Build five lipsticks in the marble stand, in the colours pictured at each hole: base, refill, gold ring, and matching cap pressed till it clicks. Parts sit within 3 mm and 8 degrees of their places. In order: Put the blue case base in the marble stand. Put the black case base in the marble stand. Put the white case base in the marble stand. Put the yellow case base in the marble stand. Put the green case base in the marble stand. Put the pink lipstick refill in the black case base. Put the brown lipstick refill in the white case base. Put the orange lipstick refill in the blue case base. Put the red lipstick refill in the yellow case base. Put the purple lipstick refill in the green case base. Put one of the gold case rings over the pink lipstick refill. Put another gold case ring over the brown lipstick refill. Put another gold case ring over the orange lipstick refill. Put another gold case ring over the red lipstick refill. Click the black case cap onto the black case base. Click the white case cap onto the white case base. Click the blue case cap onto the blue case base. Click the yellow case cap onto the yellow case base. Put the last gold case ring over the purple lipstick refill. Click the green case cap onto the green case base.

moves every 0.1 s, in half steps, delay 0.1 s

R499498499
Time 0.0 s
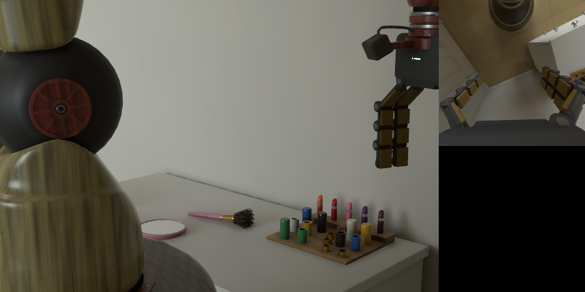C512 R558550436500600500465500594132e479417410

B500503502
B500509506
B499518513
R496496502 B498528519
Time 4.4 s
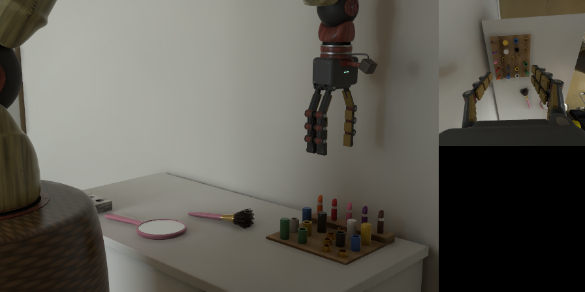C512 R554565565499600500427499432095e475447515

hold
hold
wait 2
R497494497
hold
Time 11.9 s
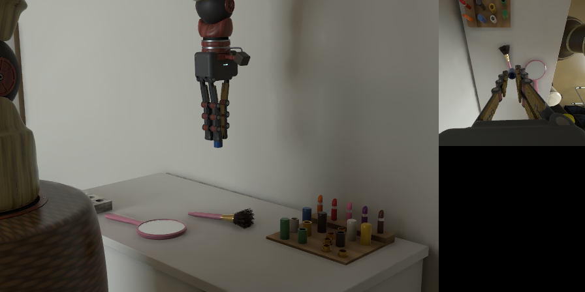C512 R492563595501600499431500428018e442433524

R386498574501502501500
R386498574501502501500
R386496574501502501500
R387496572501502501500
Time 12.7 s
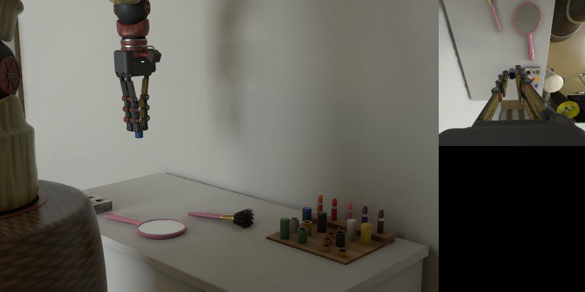C512 R446563624502600499428501430018e422438540

R389496571503502503500
R394496568
R410502558
R432510543501500501500
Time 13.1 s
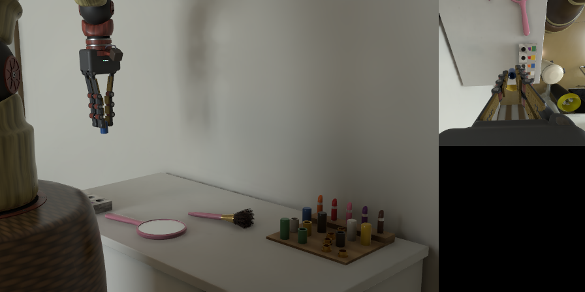C512 R420563642502600499427501432018e412444549

R460514525
R483514509
R496510502
hold
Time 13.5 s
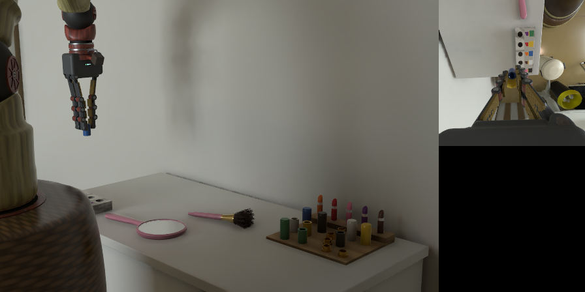C512 R409567649502600499427500432018e407450554

hold
hold
hold
R501496496
R503496494
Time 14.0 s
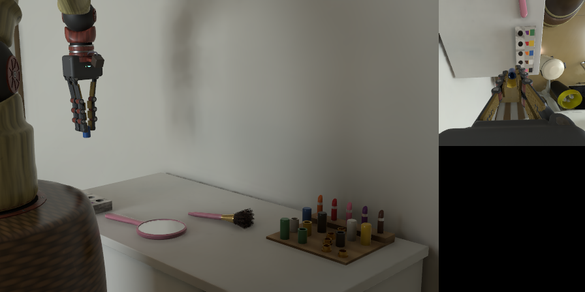C512 R409568649501600499427500432018e407450555

hold
R500496494
hold
hold
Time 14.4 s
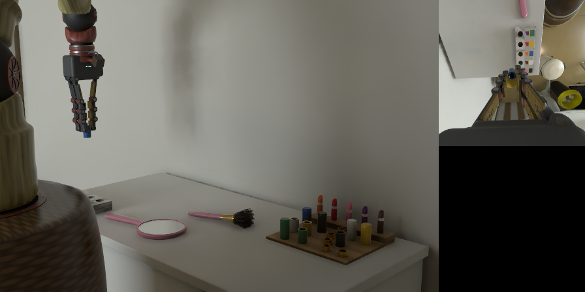C512 R410568649501600499427500432018e407450555

R498496484
R495500473500502500500
R492516462500504500500
R490538455500508500500
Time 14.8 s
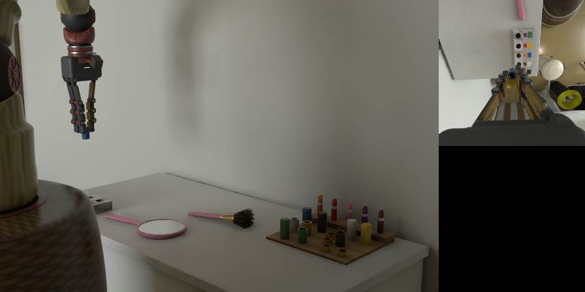C512 R409568645501600499426501433018e407448553

R492566459500512500500
R494586469500512500500
R497594480500512500500
R498592487501512501500
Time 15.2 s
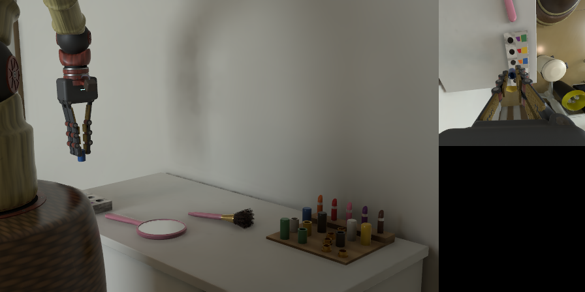C512 R407584638501600499421500439018e406451553

R500572492501510501500
R500552494
R498530496501504499500
R500518494
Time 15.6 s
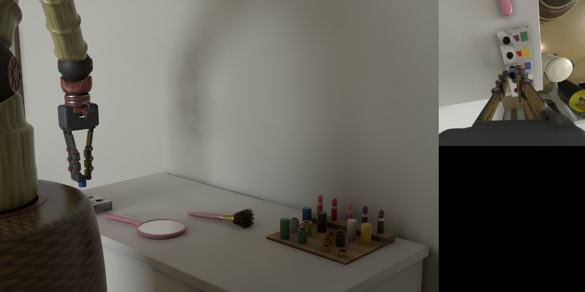C512 R407599637501600499418500443018e406459558

hold
hold
hold
hold
R499496499
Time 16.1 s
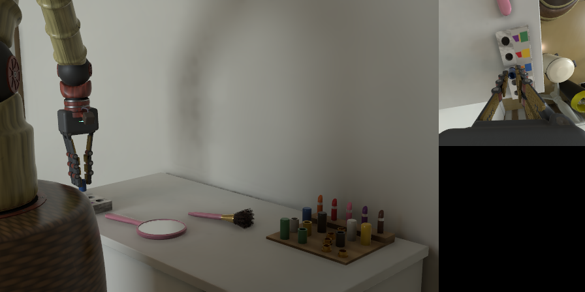C512 R407601637501600499417501444018e406460559

R499502499
R499506499
R500506497
R501502499501498501500
